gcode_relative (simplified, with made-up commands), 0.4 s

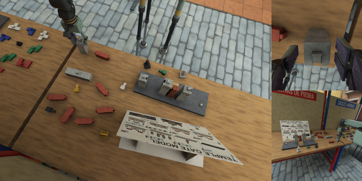R 667 -331 95, -1 0 -100, 15 -99 0, 62. Base. Camera 1093 126 761, -36 -8 -93, -34 94 5

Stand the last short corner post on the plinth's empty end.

G91 G1 X-0.2 Y0.0 Z-10.2
